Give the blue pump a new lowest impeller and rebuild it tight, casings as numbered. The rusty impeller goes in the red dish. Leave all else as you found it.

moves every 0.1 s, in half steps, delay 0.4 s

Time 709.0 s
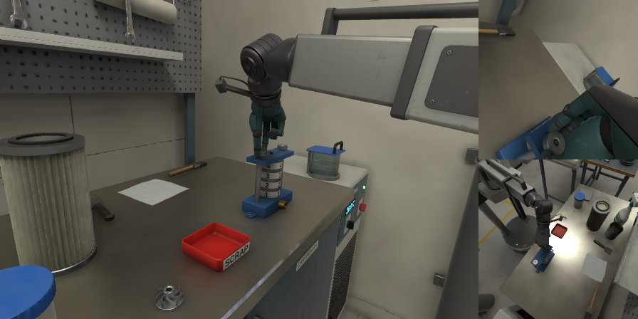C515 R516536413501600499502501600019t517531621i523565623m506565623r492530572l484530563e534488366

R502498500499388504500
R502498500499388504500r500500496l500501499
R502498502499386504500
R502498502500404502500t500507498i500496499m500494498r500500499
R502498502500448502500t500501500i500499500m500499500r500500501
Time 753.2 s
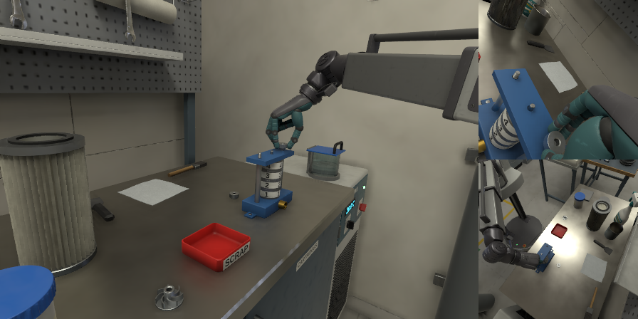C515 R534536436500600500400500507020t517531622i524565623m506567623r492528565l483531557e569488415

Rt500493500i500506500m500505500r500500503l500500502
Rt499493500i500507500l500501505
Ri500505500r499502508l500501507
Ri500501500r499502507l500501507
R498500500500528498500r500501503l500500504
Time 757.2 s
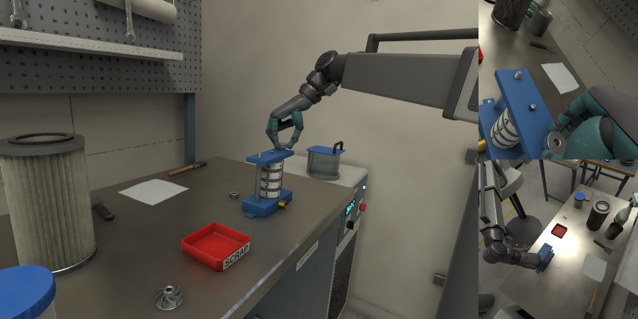C515 R534536436500600500400500507021t517530622i524565623m506566623r492528566l483531557e569488414

R498500500500610498500t500495500i500505500m500505500r500500501l500500502
R498500502502610498500t499494500i499507500m500506499r500500503l499500506
R498500502502610498500i500505500m500504500r499503506l500499507
R496498501500612498500i500502500r499502506l499501508
R495498503501612496500r499502505l500501504
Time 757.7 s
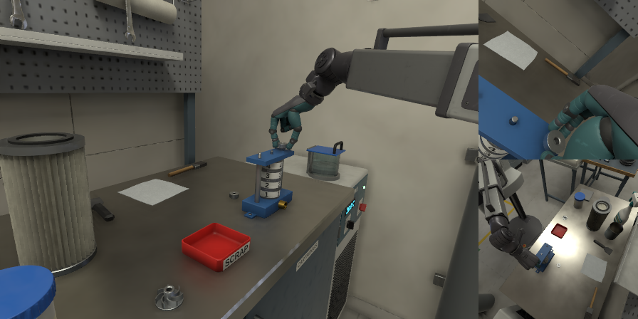C515 R534536436500600498438501579027t517527622i524568623m506569623r492528567l483531557e563488395

R497498504501610496500t499501500m500499500r500501505l499502507
R497500504501610496500t499504500i500496500m500496500
R497500504501610496500i500495500m500494500r500501502l500501504
R497498504501610496500t500504500i500495500m500494500
R498498502498610498500t500504500i500495500m500494500
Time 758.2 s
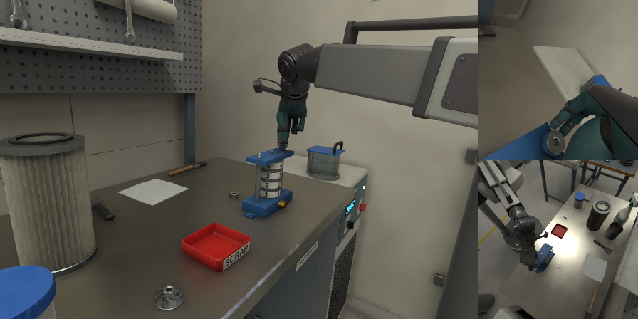C515 R534536436499600499534501594036t516523622i524573623m506573623r491531576l482531567e541488388

R500500502498584498500i500495500
R500500502498540498500t500503500m500499499
Rt501504499m500496498r500499499
Rt502510497i499496499m500492497r500499496l501499497
Rt502511496l502499496
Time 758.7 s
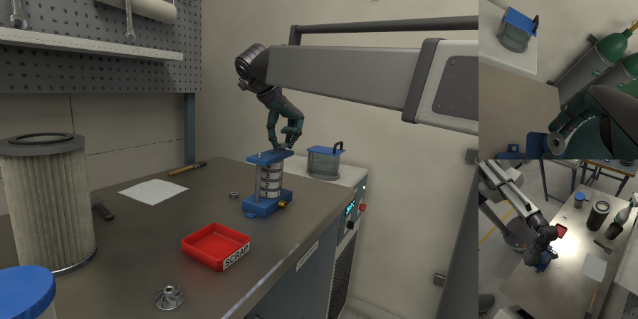C515 R534536437499600501596500528023t515528622i524566623m506567624r491532578l482532570e522487405

R500500500498472500500t501508498m499493498r500499496
R500500500498428500500t501507498m499494498r500499496l502500496
R500500500500400502500t500506498i500497499r500499496l501499496
R500500498502390502500t499508497r500499496l501499496
R500500498502388502500t498509497i500497499r500499496l501499496
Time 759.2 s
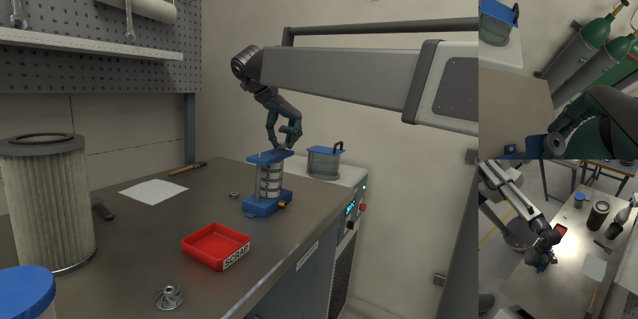C515 R534536437500600500595500531020t516530621i523564623m506566623r492531575l483531567e522487404

R500500498502390500500t498510497i499496499m500494498r500499496l501500497
R500500500502390502500t497509497r500499496l501500497
R502500500502388502500r500499496
R502500500502388502500i500496499r500500496l500501498
R502500500501390504500
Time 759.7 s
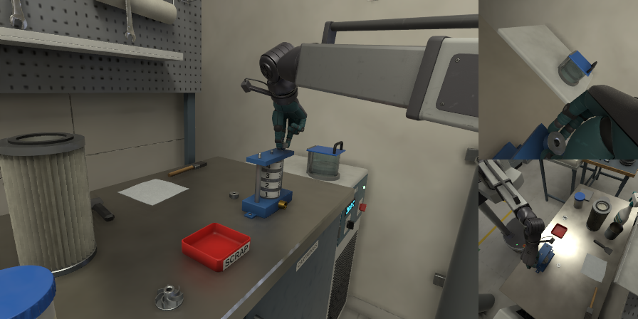C515 R534536437501600499527501596020t517530621i524564622m506565623r492529570l484530560e542488388

R504498501499390504500
R504498501500388502500r500500497
R502498502500388502500
R502498502499390504500
R503496505499418504500
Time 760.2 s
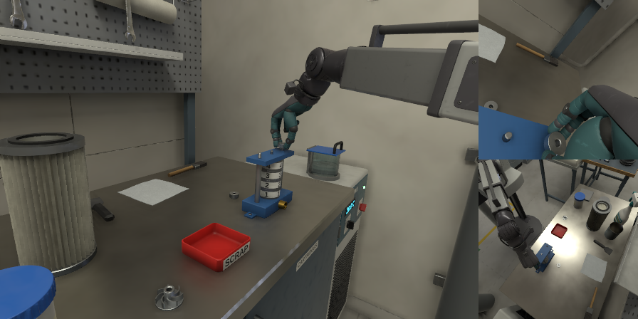C515 R534536436501600500433501574020t516530621i524564622m506566623r492529566l483531557e564488395

R501496504500460502500
R502492502t498508498
R502488502
R500484502t498506498i499497499
R500478502t499508497m500492497
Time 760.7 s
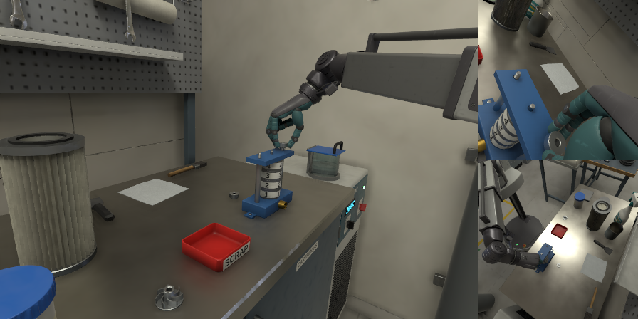C515 R534536436500600501400500506020t516530621i524564622m506566623r492528565l483531557e569487415

R498482500t499505499i500499500m500494498
hold
hold
R500500502t500507498
hold
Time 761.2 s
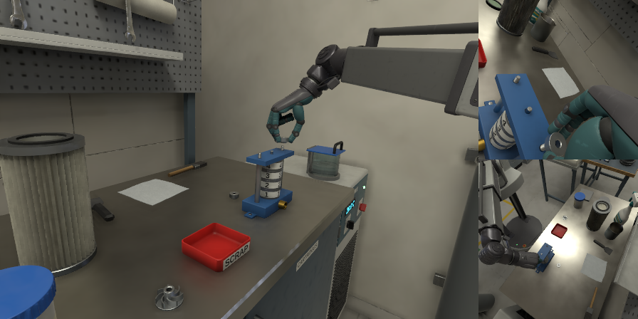C515 R534531437500600500400500505020t514529621i523563622m506566623r492528565l483531557e569484415

R494494491500502500500
R485484476500504500500
R471480453500508500500
R456482427500512500500
R446486409498516500500
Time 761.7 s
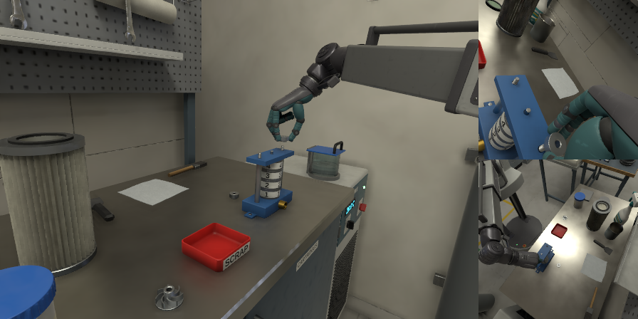C515 R534531436500600500400500506020t514529621i524563622m506566623r492528565l483531557e569483414

R442492406498520500500t501508498i499498500m500493498r500501498
R444506408500520500500t501510498i499497500m500492498
R445524411500520500500t501511497
R451548420500520502500i499496499m500492497
R461572435500522502500
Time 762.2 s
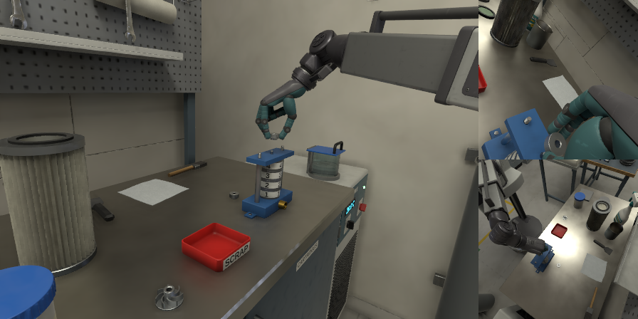C515 R522527417500600500402500518020t514529621i524563622m506566623r492529564l483531557e560480393

R470588449500522500500t500510497i500497499
R476598460498520500500
R478604469500518500500
R481604472500518500500
R485592474500516500500
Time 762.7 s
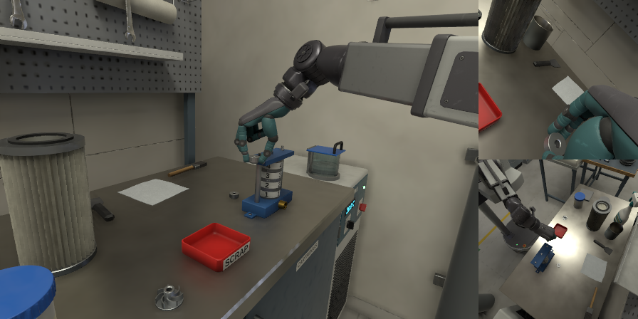C515 R511541397500600500407500537020t515530622i523563623m506566623r492529564l483531556e551493369

R488576481500512500500
R492558490500508500500
R497542495
R498528500
R500516500t500507498i499499500m500494498
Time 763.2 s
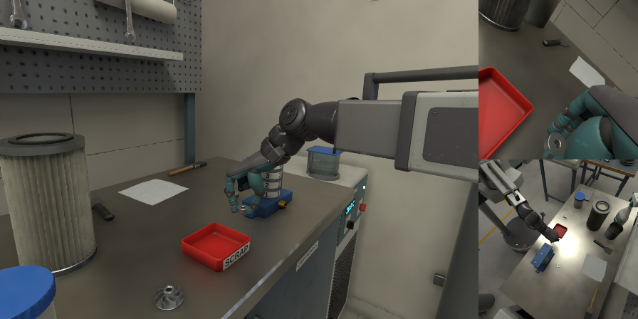C515 R506567389500600500414500551020t515530622i524563622m506566623r492529564l483531556e546514359

R500506502t500503499i500499500m500497499r500500499
R500504502500498500500t499500500i501500500m500500501r500500501l500500501
Rt500499500i501500500m500501500r499500500l499500500
Ri500501500m500502500r500500499l500500499
Ri499502500r500500499l501500500
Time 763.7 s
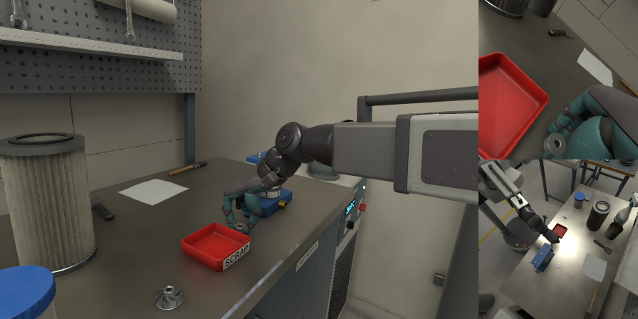C515 R506573388499600500415500552020t515529622i524563623m506566623r493529564l483531557e546519358

Rt500499500i499503500m500503500l501500500
Rt500494500i500506500m500507500r500500502l500500502
Rt500490500i500509500m500511500r500500503l500500502
Rt500488500m500511500r499501509l500500507
Rt500490500i500505500m500509500l500501510
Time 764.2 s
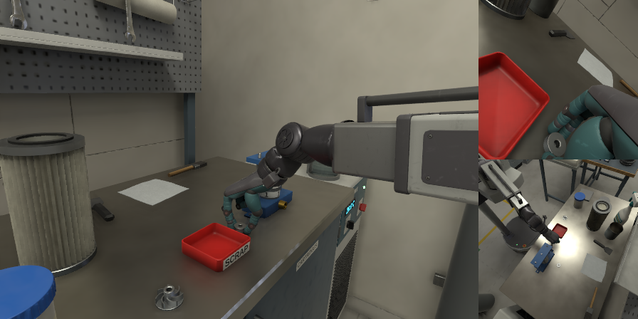C515 R506573388500600500414500551023t515528622i524565623m506567623r493529564l483531556e546519358

Rt500492501m500506501r499502509l499501507
R502486502t500491501i500505501m500508501r499502504l499501505
R502464502t500487500i500508500m500511500r500501503
R504436509t500491500i500510500l500501504
R508414518500502500500i500510500m500505500
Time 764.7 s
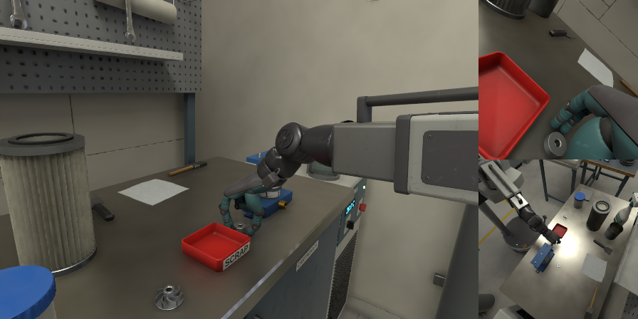C515 R506574388500600500414500551044t515518621i524574623m506578622r492530574l482531565e546520358

R513400525500504500500i500507500r500500501
R515394528500506500500
R517394534500506500500
R522398543500506498500
R529418559498506498500
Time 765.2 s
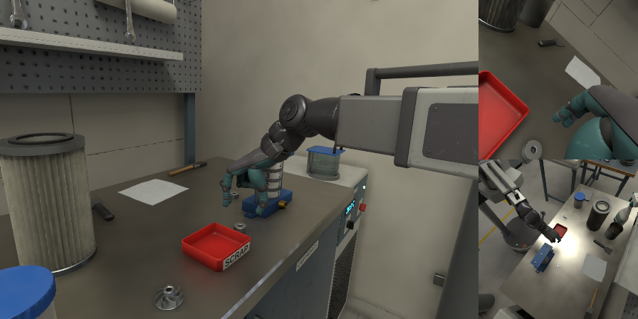C515 R507555392499600500415499553068t515506622i524588623m506589623r492531578l482533570e547505360

R539444578498506500500
R546470591500504500500
R551490599500504500500
R545500587500506500500
R535502567
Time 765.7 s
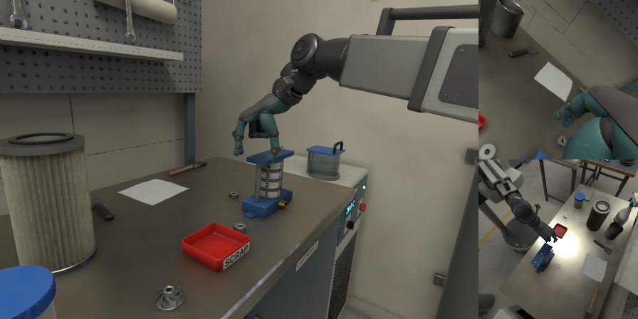C515 R515532405500600500418500557069t515506622i524589623m506590623r492531578l482533570e552485371

R520500539
R507500518
hold
hold
R498502500
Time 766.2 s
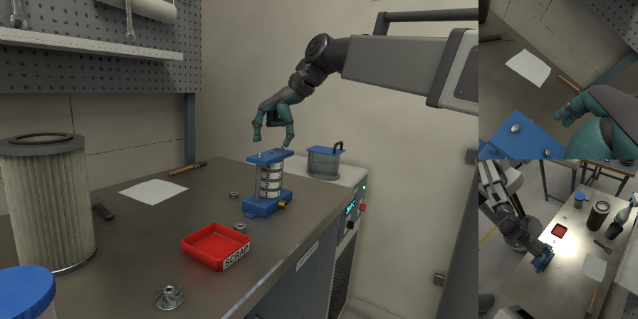C515 R525530425500600499420500560069t515506622i524589623m506590623r492531578l482533570e559483389

R498514500
R496526499
R496532499
R498532500
R500528500
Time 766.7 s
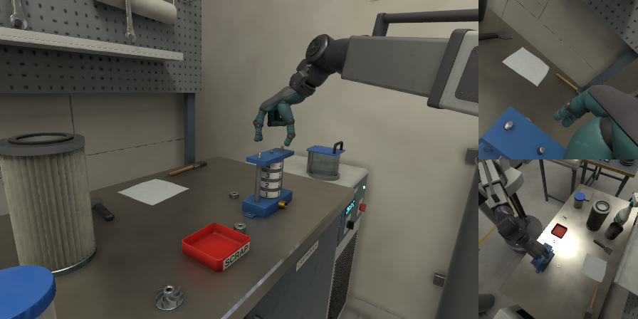C515 R525532425500600500420500560069t515506622i524589623m506590623r492531578l482533570e559484389

R500522502t500501500m500498500
R500514502t500504500i500497500m500495500
R500508500t500508500i500493500m500492500
Rt500510500i500491500m500495500
Rt500507500i500496500m500495500
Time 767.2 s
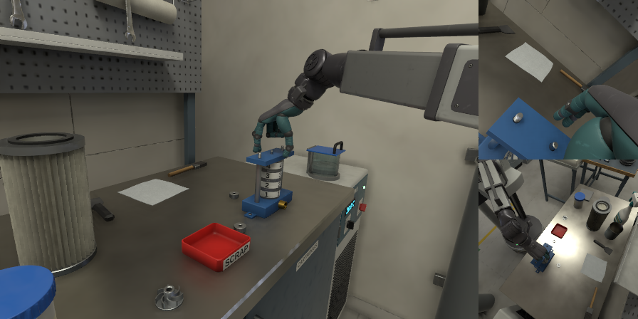C515 R525539425500600500420500560068t515506622i524589623m506589623r492531578l482533570e559491389

Rt500496500i500501500m500499500
Rt501515498i499490500m500489498r500500498l501499499
Rt503537489i498479498m500479494r500499496l501499497
Rt505551478i497471494m499472490l502499496
Rt505548480i498473495r500499496l502499496
R500494502i498471494m499472490r500499496l502500496
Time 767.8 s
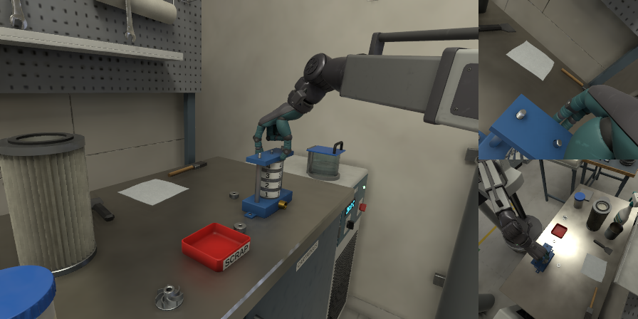C515 R525540425500600500420500560055t515512622i524582623m506582623r492531578l482533570e559492389

R500486502t504542483i498475495m500475492r500499496l501499496
R498474502t503536488i498479497m500479495r500499496l501499496
R498464500t502528492i499485498m499484496r500499496l500499496
R500462500t502519496i500490499m499489498r500499496l500500497
R500466500t501513497i500493499m499492498r500499496l500500498
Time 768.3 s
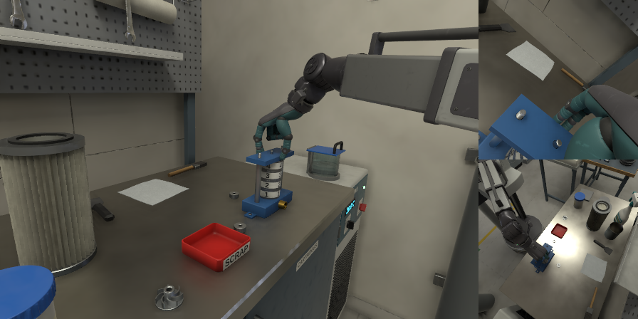C515 R525539425500600500420500560049t515515623i524579623m506579623r492530573l484531564e559490389

R500480500t500509498i500494500m500494499r500499496l500501498
Rt500507499i499496500m500495499r500500496
R500498502t500506499m500495499l500501500
Rt500510498i499494500m500494499
R497496504500502500500t500516497i500492500m500491498r500501498
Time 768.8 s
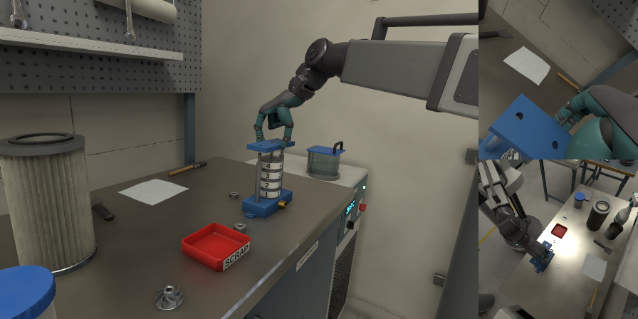C515 R525531425500600500420500560051t515514622i524580623m506580623r492528568l483530558e559484389

R487488516500506500500t501520496i500489499m500489498
R473480533500512500500t501523495i499488499m499487497l501500500
R458486555500518500500t502525494i499487499m499486497
R445500568500522500500t502523495i499489499m499488497r500500498
R442524572500524500500t501521495m500489497
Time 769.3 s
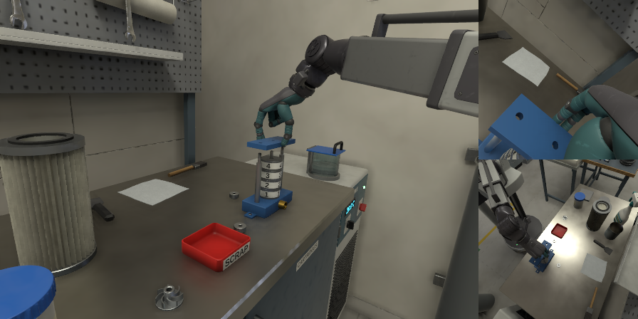C515 R524531425500600500421500561051t515513622i524580623m507580623r492529565l483531557e558483390

R447548567502524500500t501520496i499490499
R456568554502526500500t501519496
R464582544500526500500t501518496m500490498
R472590535500526500500t501517496i499491499
R475592532502524500500t501516497
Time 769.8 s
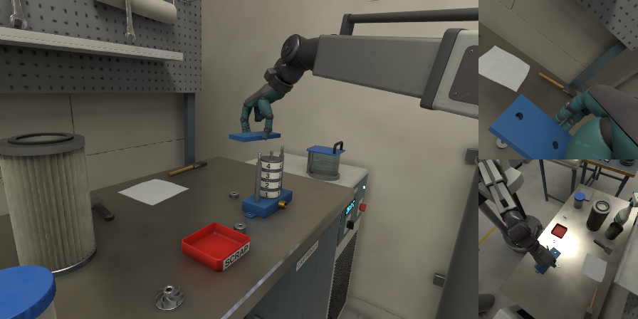C515 R512532441500600499433500574051t515514622i524579623m506579623r493529564l483531557e543486403

R476592528502522498500m499491498
R478588526502520498500t501515497i499492500
R484574519502516500500
R489556512500512500500
R495540505t500516497i500491499
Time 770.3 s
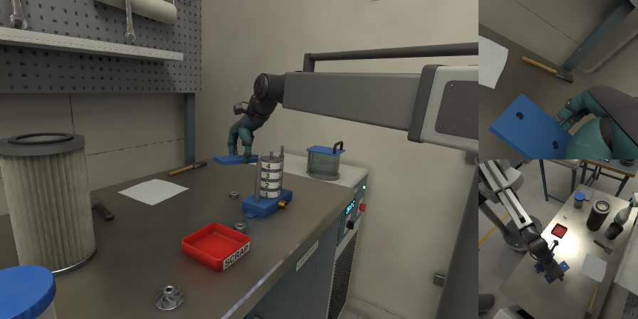C515 R503555452500600499452500587051t515513622i524579623m507579623r493529564l483531557e531506409

R500530502t500519496i500489499m500489498
R502518500t500521495i500488499m500488497
R500512500t500516497i499492499m500491498
Rt501505499i499497500m500497499r500500499
R500500500500498500500t501500500i500501500m500501500r500500499
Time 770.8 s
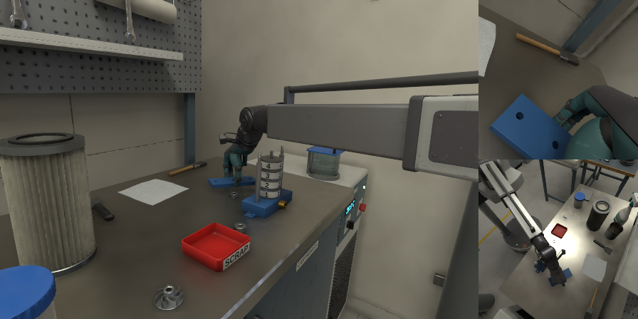C515 R500571456500600499461500592051t515514622i524580623m506579623r493529564l483531557e527519411

Rt501499500r499500500
Rt500499500i500501500m500501500r499500500
Rt500499500r500500499
Rt500497500i500503500m500503500r500500499
Rt500493499i500506500m500508500r500500503l500499504
